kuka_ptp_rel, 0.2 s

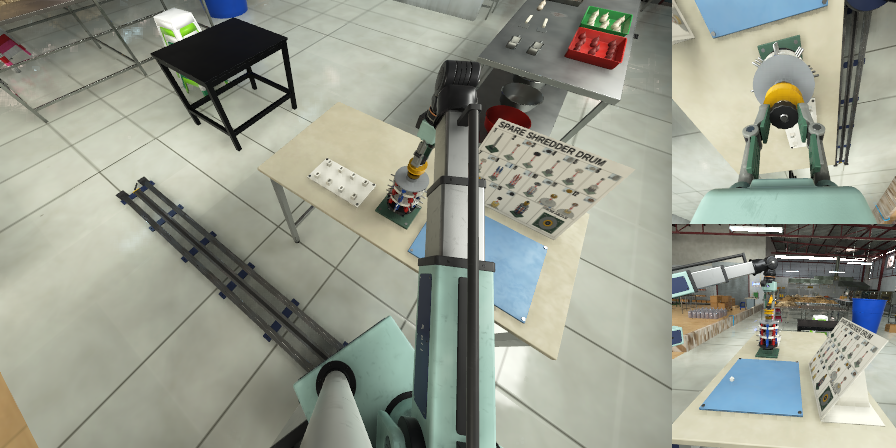R joints -50 107 125 125 0 -107 -51, 481 524 283, -1 0 -100, -98 -19 1, 34. Torso joints 668. Base. Camera -10 226 783, 26 42 -87, 85 -53 0

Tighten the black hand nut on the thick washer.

PTP_REL {A1 -0.01, A2 0.01, A3 -0.4, A4 -0.4, A5 -0.04, A6 0.16, A7 24.70}
GRIP(0.0)
